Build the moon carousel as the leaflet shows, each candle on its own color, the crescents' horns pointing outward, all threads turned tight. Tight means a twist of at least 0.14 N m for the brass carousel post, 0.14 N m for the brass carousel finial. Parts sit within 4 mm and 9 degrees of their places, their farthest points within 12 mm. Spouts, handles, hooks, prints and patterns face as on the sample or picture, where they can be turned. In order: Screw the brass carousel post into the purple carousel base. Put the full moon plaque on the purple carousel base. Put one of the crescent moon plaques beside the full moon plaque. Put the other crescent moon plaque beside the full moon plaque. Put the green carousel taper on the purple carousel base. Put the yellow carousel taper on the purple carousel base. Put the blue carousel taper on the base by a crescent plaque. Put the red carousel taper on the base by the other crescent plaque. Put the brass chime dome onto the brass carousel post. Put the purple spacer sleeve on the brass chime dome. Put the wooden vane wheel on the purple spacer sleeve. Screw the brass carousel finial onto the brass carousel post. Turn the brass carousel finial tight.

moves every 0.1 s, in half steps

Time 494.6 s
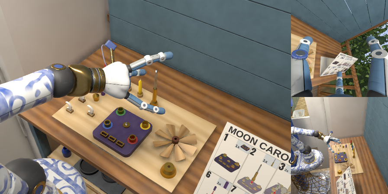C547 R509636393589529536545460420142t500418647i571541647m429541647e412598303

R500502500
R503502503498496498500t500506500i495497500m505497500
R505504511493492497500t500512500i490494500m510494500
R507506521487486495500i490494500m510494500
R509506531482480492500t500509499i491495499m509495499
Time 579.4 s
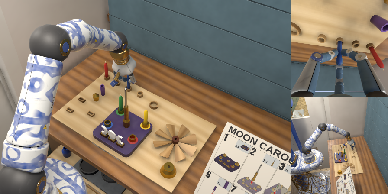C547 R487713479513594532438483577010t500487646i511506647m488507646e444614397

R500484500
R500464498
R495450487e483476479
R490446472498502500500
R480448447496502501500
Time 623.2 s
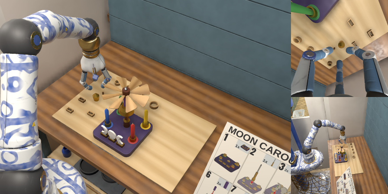C547 R455709463501600502404501527040t500472647i524514646m476514646e430609394

R493548508497488503500
R497534503500492500500
R500516500500496500500
hold
R500502500
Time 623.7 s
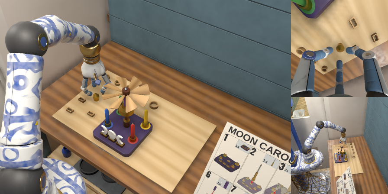C547 R454716464500600500402500520040t500472647i524514646m476514646e431613398

hold
hold
R499512496
R498524492
R499532494
R500532498
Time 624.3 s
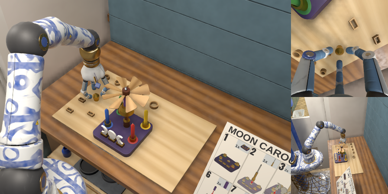C547 R454720463500600500402500520040t500472647i524514646m476514646e431614399

R502526500
R502520498e493506508
R500512498
hold
hold
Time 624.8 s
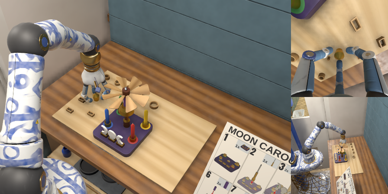C547 R454724463500600500402500520040t500472647i524514646m476514646e430616401

hold
Rt500505500i497498500m504498500
hold
Rt500505500i497498500
Rt500505500i497498500m504498500
Rt500505500i497498500m504498500
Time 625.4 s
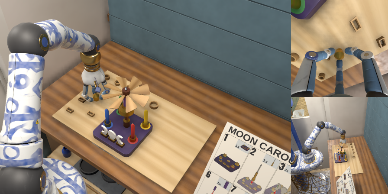C547 R454724463500600500402500520031t500478647i521512646m479512646e430616401

Rt500505500i497498500m504498500
Rt500503500i497498500m504498500
Rt500500499i497498500m499500500
Ri497498501m499500500
Rt500503499i500499500m502499499
Rt500507498i495497497m508496497
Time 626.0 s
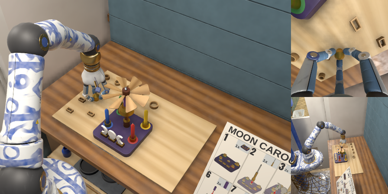C547 R454724463500600500402500520025t500480646i517510647m481511647e430616401

Rt500509497i493496496m509495496
Ri491495496m510494496
Rt500508497i491495496m510493496
Ri491495495m510493495
Ri490495495
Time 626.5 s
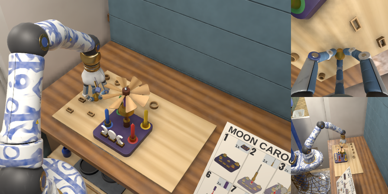C547 R454724463500600500402500520022t500482646i517510646m483511647e430616401

Rm510492495
R500492500t500509496i490494495
R500476500
R502452500504500499500i489494495m511492494
R503430497507500496500
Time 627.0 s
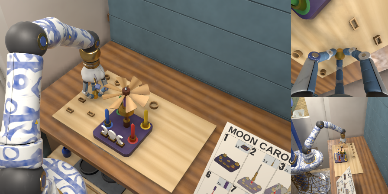C547 R454718463500600501402500520022t500482647i517510646m483510646e430613398

R504418491511498495500t500511495i488493494m513491493
R509414486515494493500
R516414478519490492500
R523414472519486492500
R529416467514484491500
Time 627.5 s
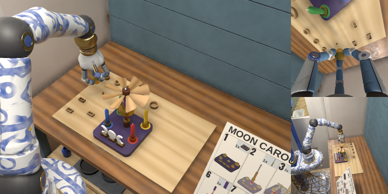C547 R458694459506598517401504513021t500482646i516509646m483510646e430599379

R533418462510482492500
R538424457503480493500
R544430451491480498500
R548436448484480502500
R553444445480480504500
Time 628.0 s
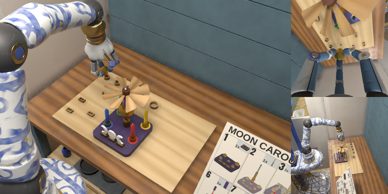C547 R469674447507598517400508495021t500482646i516509646m483510646e433592364

R556454440477480505500
R558468440477482507500
R555482445481486506500
R548494448487490505500e508504507
R536504459492492502500
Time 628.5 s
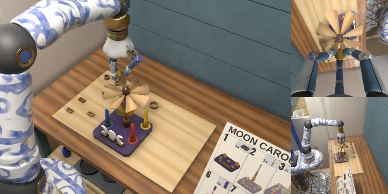C547 R483665431500600501402500479021t500482646i516509646m483510646e437593364

R523510472
R515510484498498500500
hold
hold
hold
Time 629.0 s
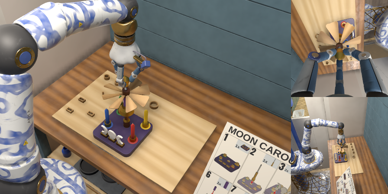C547 R487667427500600500403500477021t500482646i516509646m483510646e437593364

hold
hold
R502512500504500499500
R502520500506500499500
R502520500
R500518500502500498500
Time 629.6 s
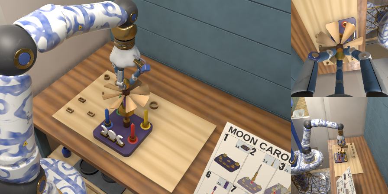C547 R487670427500600502403501477021t500482646i516509646m483510646e437592363

R500516500
R500514500500504500500
R500510500500524500500
R500508500500548500500
R500508500500576500500
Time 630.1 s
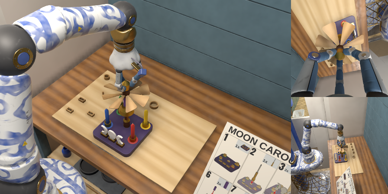C547 R487671426502600503400502495021t500483646i517509646m483510646e437592363

R500508502498600500500
R500508502498610502500
R500508502500612502500t500510496i487494494m512490493
R500508502500612500500
R500508502500610500500e489504515
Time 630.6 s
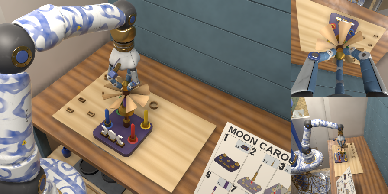C547 R487672426502600500441501581021t500483646i517509646m484510646e436593365

R500508502500610500500
R500508502500612500500
R502508502500612500500
R502508502500612500500
R502508502502612500500i486495493
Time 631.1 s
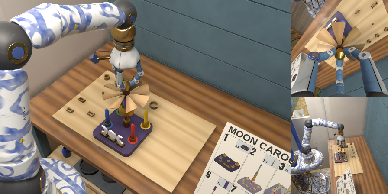C547 R487672426501600499540501592021t500482646i517509646m484510646e433594368

R502508502502612500500
R502508502502612500500e485504516
R502508502502612500500e483506516
R502506500502612500500e485506514
R502506500500612500500
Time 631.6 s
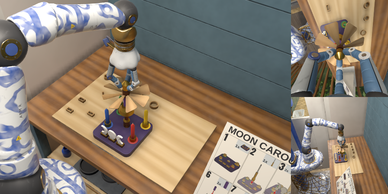C547 R487672427500600500599500511021t500482647i516509645m483509646e430595371

R502506500500612498500
R502506500500612498500
R502506500500612498500
R502506500500612498500e475512526
R502506500500612498500
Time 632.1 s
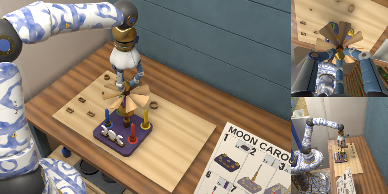C547 R487672427500600500567500426021t500482647i516509645m483509646e425597376

R502506500500612500500
R502506500500612500500
R502506498500604498500e469524538
R500506498500564498500
hold
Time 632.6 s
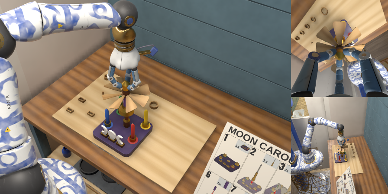C547 R487672427500600501474501404021t500482646i516509645m483509646e418602384

R502506500498504500500
hold
hold
hold
R500506498500498500500t500505498i494497497m507495497
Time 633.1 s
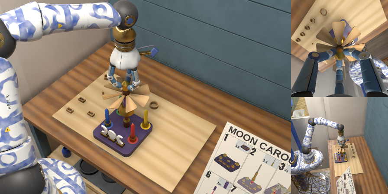C547 R487672427500600500472500404021t500483646i516510645m483509646e418602384

R500506498500492500500t500501500i499500500m501500500
R500506498498476500500t500499500i501500500m499500500
R500506500498456500500t500498500i501501500m499501500
R500504500500424500500i502501500m499501500
R502502498500398500500t500498500i503501500m498502500
